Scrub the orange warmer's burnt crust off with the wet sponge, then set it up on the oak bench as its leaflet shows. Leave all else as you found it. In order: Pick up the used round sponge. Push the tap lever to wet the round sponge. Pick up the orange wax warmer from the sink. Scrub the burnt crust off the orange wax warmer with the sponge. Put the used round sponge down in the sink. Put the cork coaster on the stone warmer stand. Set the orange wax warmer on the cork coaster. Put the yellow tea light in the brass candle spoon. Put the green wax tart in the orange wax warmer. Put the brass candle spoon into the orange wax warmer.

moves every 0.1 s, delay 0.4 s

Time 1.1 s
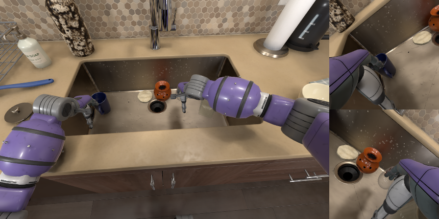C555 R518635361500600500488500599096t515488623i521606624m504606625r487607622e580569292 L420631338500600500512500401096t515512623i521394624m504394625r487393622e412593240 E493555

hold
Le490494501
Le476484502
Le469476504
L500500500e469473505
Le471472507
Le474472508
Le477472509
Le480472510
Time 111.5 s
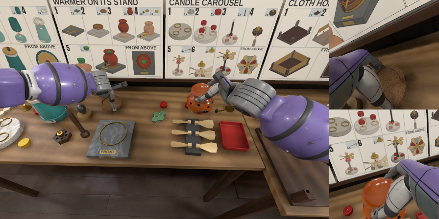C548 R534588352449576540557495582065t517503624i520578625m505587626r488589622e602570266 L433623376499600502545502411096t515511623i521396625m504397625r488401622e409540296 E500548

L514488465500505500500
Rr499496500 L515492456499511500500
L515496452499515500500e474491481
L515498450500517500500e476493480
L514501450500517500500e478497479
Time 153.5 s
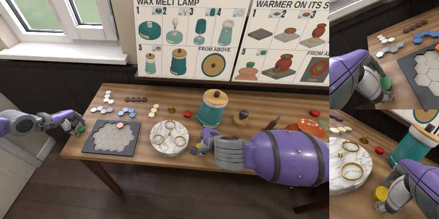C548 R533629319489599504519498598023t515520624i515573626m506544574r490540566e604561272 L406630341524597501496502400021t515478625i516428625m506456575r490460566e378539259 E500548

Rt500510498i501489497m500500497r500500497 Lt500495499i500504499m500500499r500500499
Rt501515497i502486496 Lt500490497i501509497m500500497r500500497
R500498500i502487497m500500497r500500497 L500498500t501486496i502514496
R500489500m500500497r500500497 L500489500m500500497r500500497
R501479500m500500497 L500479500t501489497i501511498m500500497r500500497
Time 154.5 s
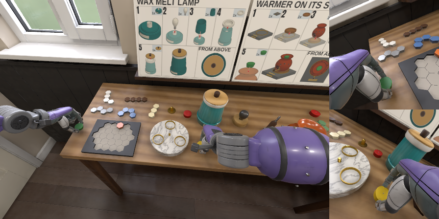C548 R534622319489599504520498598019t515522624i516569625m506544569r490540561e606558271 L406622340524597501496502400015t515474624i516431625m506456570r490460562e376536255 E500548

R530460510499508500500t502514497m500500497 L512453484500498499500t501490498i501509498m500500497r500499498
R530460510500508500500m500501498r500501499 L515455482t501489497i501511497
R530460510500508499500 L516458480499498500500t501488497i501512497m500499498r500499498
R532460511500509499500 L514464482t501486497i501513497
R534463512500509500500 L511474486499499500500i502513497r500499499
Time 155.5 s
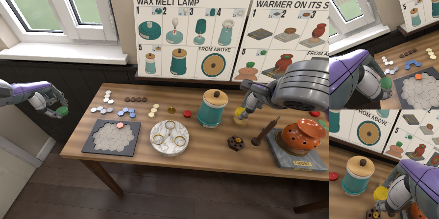C548 R564582329490599507546498589020t515522624i516569625m506545563r490542556e618536258 L416583326524597502501502400015t515473624i515432625m506455563r490458556e371530234 E500548

R527486509500508499500 Lt500495499r500500502
R515492505 Lm500500502
hold
R500500500
R500500500
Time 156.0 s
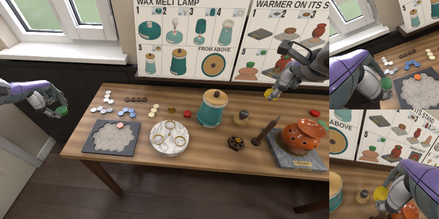C548 R583570335492599508561498579020t515522624i516569625m506545563r490542556e620532254 L417583326524597502501502400016t515474624i515431625m506455564r490457556e371530234 E500548

hold
hold
L501500501
hold
hold
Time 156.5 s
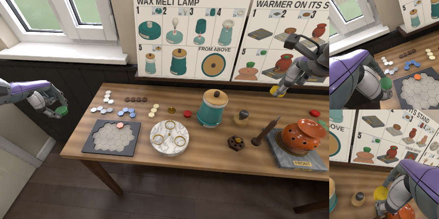C548 R585570336492599508562498579020t515522624i516569625m506545563r490542556e620532253 L417583326524597502501502400016t515474624i515431625m506455565r490457557e371530234 E500548

hold
hold
hold
hold
hold
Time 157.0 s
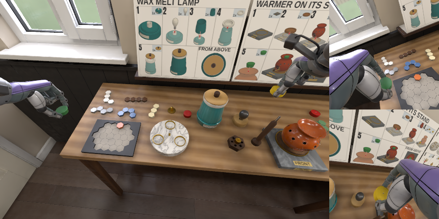C548 R585570336492599508562498579020t515522624i516569625m506545563r490542556e620532253 L417583327524597502501502400016t515474624i515431625m506455565r490457557e371530234 E500548

hold
hold
hold
hold
hold
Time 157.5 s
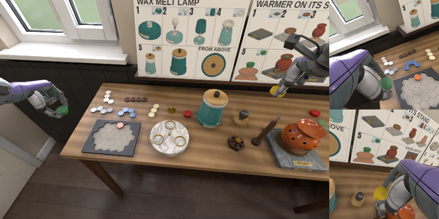C548 R585570336492599508562498579020t515522624i516569625m506545563r490542556e620532253 L417583327524597502501502400016t515474624i515431625m506455565r490457557e371530234 E500548

hold
B500499500
B500497500
B500494499
B500492498
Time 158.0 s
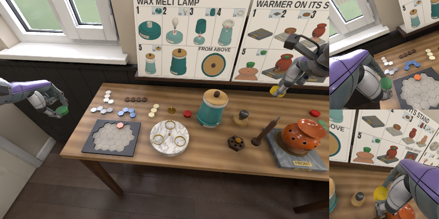C548 R585570336492599508562498579020t515522624i516569625m506545563r490542556e620532253 L417583327524597502501502400016t515474624i515431625m506455565r490457557e371530234 E500548

B500489498
B500486498
B499484498
B499482497
L501499500 B499479497
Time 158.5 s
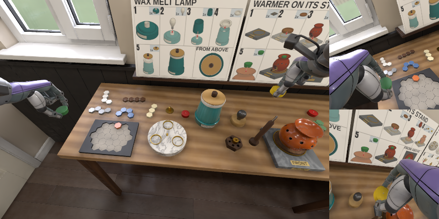C548 R585570336492599508562498579020t515522624i516569625m506545563r490542556e621532253 L417583327524597502501502400016t515474624i515431625m506455565r490457557e371530234 E500548

B500477496
B500474496
B499472496
B499471496
B499469495
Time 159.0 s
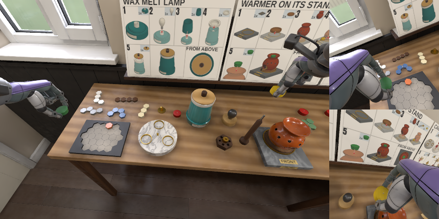C548 R585570336492599509562498579020t515522624i516569625m506545563r490542556e621532253 L417583327524597502501502400016t515474624i515431625m506455565r490457557e372530234 E500548

B499467495
B499466495
B499464494
B499463494
B499462494
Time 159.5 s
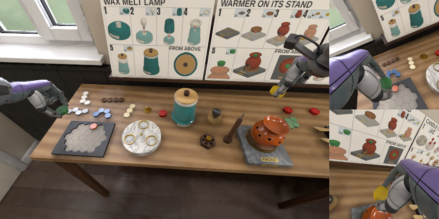C548 R585570336492599509562498579020t515522624i516569625m506545563r490542556e621532253 L417583327524597502501502400016t515474624i515431625m506455565r490457557e372530234 E500548

B499461494
B499460494
B499460494
B499459494
B499458493
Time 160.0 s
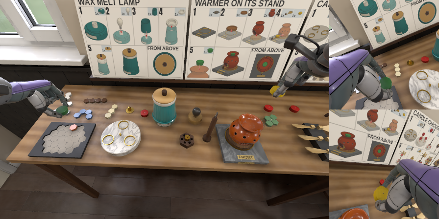C548 R585570336492599508562498579020t515522624i516569625m506545563r490542556e621532253 L417583327524597502501502400016t515474624i515431625m506455565r490457557e372530234 E500548

B499459493
L500500500 B499458493
B499458494
B499460494
B499460494
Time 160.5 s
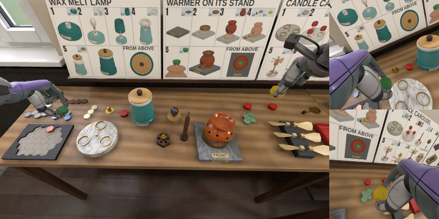C548 R585570336492599508562498579020t515522624i516569625m506545563r490542556e620532253 L417583327524597502501502400016t515474624i515431625m506455565r490457557e371530234 E500548

B499460494
B499462494
Lt499494499i501506499r500501501 B499463494
B499464494
B499465495
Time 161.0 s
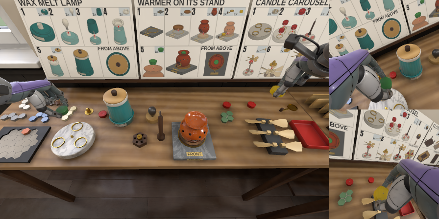C548 R585570336492599508562498579020t515522624i516569625m506545563r490542556e620532253 L417583327524597502501502400016t515474624i515431625m506455565r490457557e371530234 E500548

B499467495
B499469495
B499471495
B499473496
B499474496
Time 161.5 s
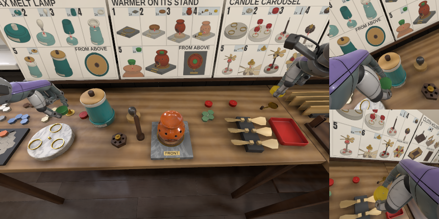C548 R585570336492599508562498579020t515522624i516569625m506545563r490542556e620532253 L417583327524597502501502400016t514474624i515431625m506455565r490458558e371530234 E500548

B500477497
Rt503514497i501488498m500500499r500501499 B500479497
B500482497
B499484497
Lt502494499 B499486498
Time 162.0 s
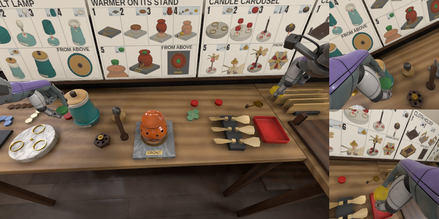C548 R585570336492599509562498579020t515522624i516569625m506545563r490542556e619532253 L417583327524597502501502400016t514474624i515431625m506455565r490458558e370530234 E500548

B500489498
B500492499
Rt500513497i502486497 B500495499
hold
hold
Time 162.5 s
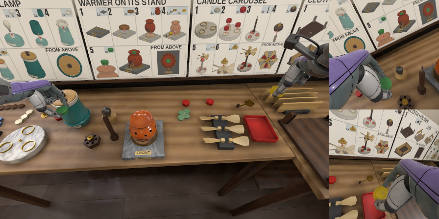C548 R585570336492599509562498579020t517523624i515570626m506545562r490543555e620532253 L417583327524597502501502400016t515474624i515431625m506455565r490458558e371530234 E500548

hold
hold
hold
hold
hold
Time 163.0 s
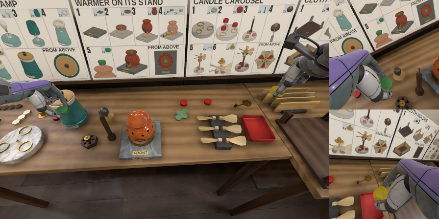C548 R585570336492599509562498579019t517523624i516570626m506545562r490543555e621532253 L417583327524597502501502400016t515474624i515431625m506455565r490458558e371530234 E500548

hold
hold
hold
hold
hold
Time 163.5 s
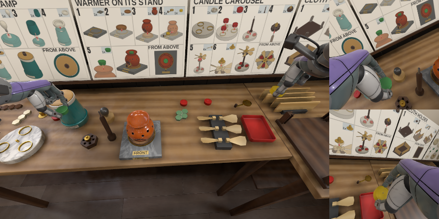C548 R585570336492599508562498579019t517523624i516570626m506545562r490543555e620532253 L417583327524597502501502400016t515474624i515431625m506455565r490458558e371530234 E500548

Rt499513497
hold
hold
hold
hold
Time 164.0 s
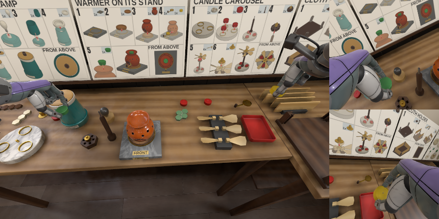C548 R585570336492599508562498579019t516523624i516570626m506545562r490543555e620532253 L417583327524597502501502400016t515474624i515431625m506455565r490458558e371530234 E500548

hold
hold
hold
hold
hold
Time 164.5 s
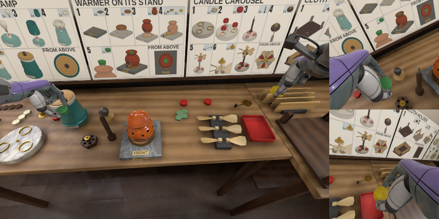C548 R585570336492599508562498579019t515523624i516570626m506545562r490543555e620532253 L417583327524597502501502400016t515474624i515431625m506455565r490458558e371530234 E500548

hold
hold
hold
Rt502513497
hold
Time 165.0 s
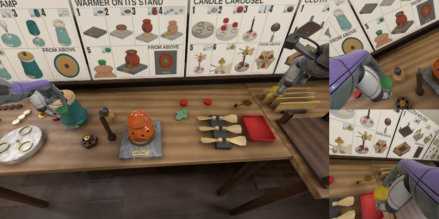C548 R585570336492599508562498579019t515523624i516570626m506545562r490543555e620532253 L417583327524597502501502400016t515474624i515431625m506455565r490458558e371530234 E500548

hold
hold
hold
hold
hold
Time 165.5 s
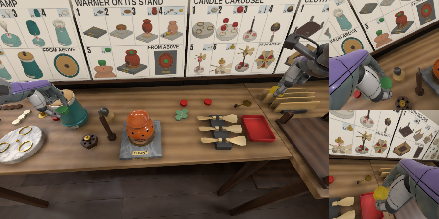C548 R585570336492599508562498579019t516523624i516570626m506545562r490543555e620532253 L417583327524597502501502400016t515474624i515431625m506455565r490458558e371530234 E500548

hold
hold
hold
hold
hold
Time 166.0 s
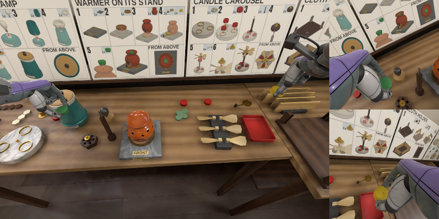C548 R585570336492599508562498579019t516523624i516570626m506545562r490543555e620532253 L417583327524597502501502400016t515474624i515431625m506455565r490458558e371530234 E500548

hold
hold
hold
hold
hold
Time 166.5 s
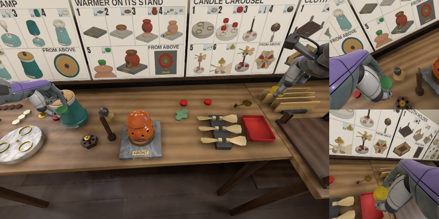C548 R585570336492599508562498579019t516523624i516570626m506545562r490543555e620532253 L417583327524597502501502400016t515474624i515431625m506455565r490458558e371530234 E500548

hold
hold
hold
hold
hold
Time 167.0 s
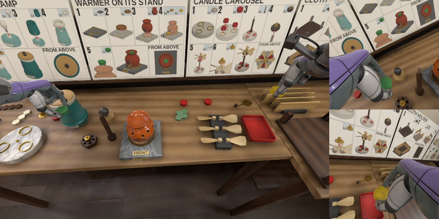C548 R585570336492599508562498579019t516523624i516570626m506545562r490543555e620532253 L417583327524597502501502400016t515474624i515431625m506455565r490458558e371530234 E500548

hold
hold
hold
hold
hold
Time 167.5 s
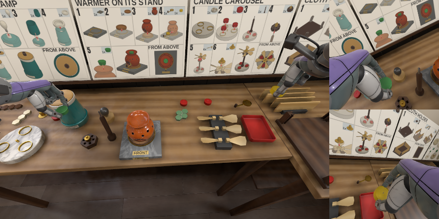C548 R585570336492599508562498579019t516523624i516570626m506545562r490543555e620532253 L417583327524597502501502400016t515474624i515431625m506455565r490458558e371530234 E500548

hold
hold
hold
hold
hold
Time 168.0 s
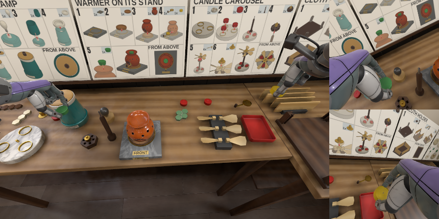C548 R585570336492599508562498579019t516523624i516570626m506545562r490543555e620532253 L417583327524597502501502400016t515474624i515431625m506455565r490458558e371530234 E500548

hold
hold
hold
hold
hold
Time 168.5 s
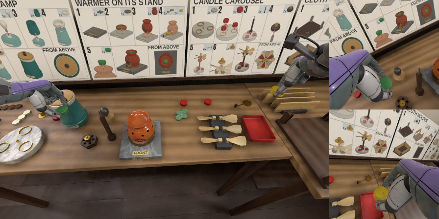C548 R585570336492599508562498579019t516523624i516570626m506545562r490543555e620532253 L417583327524597502501502400016t515474624i515431625m506455565r490458558e371530234 E500548

hold
hold
hold
hold
hold
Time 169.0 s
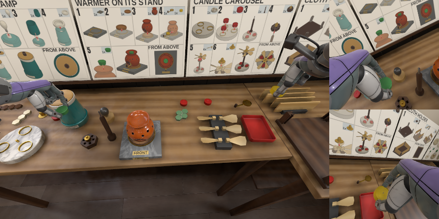C548 R585570336492599508562498579019t516523624i516570626m506545562r490543555e620532253 L417583327524597502501502400016t515474624i515431625m506455565r490458558e371530234 E500548

hold
hold
hold
hold
hold
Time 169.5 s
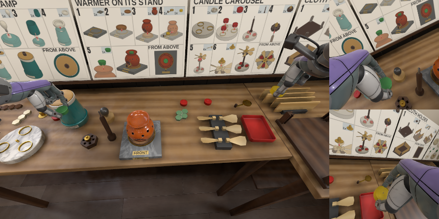C548 R585570336492599508562498579019t516523624i516570626m506545562r490543555e620532253 L417583327524597502501502400016t515474624i515431625m506455565r490458558e371530234 E500548

hold
hold
hold
hold
hold
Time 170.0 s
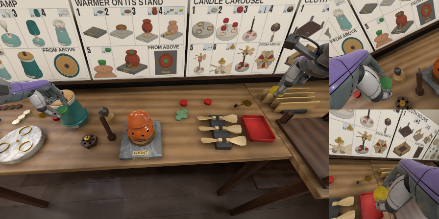C548 R585570336492599508562498579019t516523624i516570626m506545562r490543555e620532253 L417583327524597502501502400016t515474624i515431625m506455565r490458558e371530234 E500548

hold
hold
hold
hold
hold
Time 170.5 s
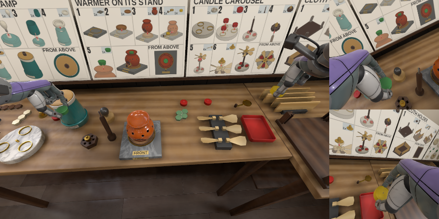C548 R585570336492599508562498579019t516523624i516570626m506545562r490543555e620532253 L417583327524597502501502400016t515474624i515431625m506455565r490458558e371530234 E500548

Lt500494499
hold
hold
hold
hold
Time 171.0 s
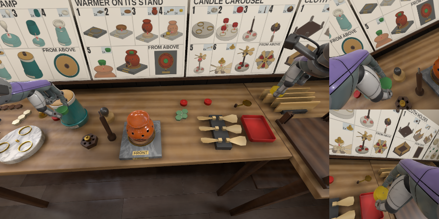C548 R585570336492599508562498579019t516523624i516570626m506545562r490543555e620532253 L417583327524597502501502400016t515474624i515431625m506455565r490458558e371530234 E500548

hold
hold
hold
hold
hold
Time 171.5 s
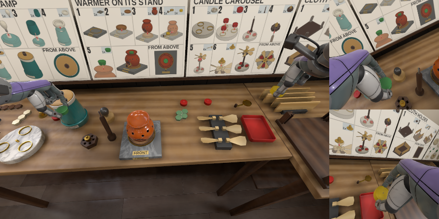C548 R585570336492599508562498579019t516523624i516570626m506545562r490543555e620532253 L417583327524597502501502400016t515474624i515431625m506455565r490458558e371530234 E500548

hold
hold
hold
hold
Rt502513497i501486496
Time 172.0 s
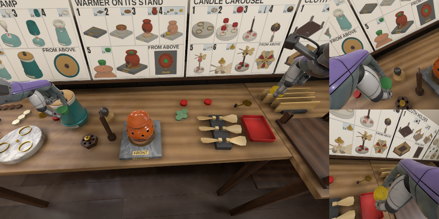C548 R585570336492599508562498579019t516523624i516570626m506545562r490543555e620532253 L417583327524597502501502400016t515474624i515431625m506455565r490458558e371530234 E500548

hold
hold
hold
hold
hold
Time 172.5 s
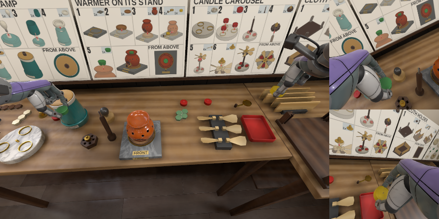C548 R585570336492599508562498579020t516523624i515570625m506545562r490543555e620532253 L417583327524597502501502400016t515474624i515431625m506455565r490458558e371530234 E500548

hold
R505511511500501500500
R509523522500503500500
R513532530500504500500
R514534533500504500500
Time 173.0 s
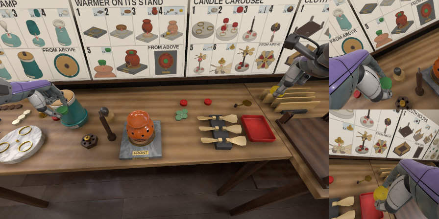C548 R585570336492599508562498579020t517522624i515570625m506545562r490543555e620532253 L417583327524597502501502400016t515474624i515431625m506455565r490458558e371530234 E500548

R515535534500504500500
R514535534501505499500
R515536535501505499500t500513498
R515536535501504500500
R515535534501504500500e482513525
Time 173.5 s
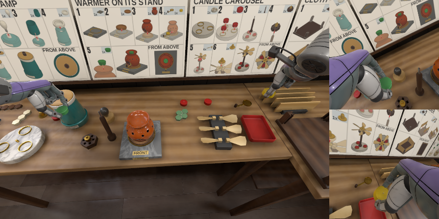C548 R590583349492599508566499575020t517522624i515569625m506545562r490543555e618536260 L417583327524597502501502400016t515474624i515431625m506455565r490458558e371530234 E500548

R514535533501504499500e479513526
R514534533501504499500e476515526
R513536530501504500500e473517525
R511534525e474516522
R508531520501501499500t500514497
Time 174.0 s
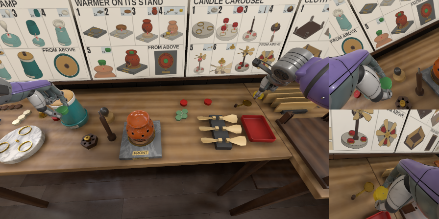C548 R598603368493599509572499569020t516522624i515569625m506545562r490543555e607545275 L417583327524597502501502400016t515474624i515431625m506455565r490458558e371530234 E500548

R506529515
R505523512
R504514507
hold
hold
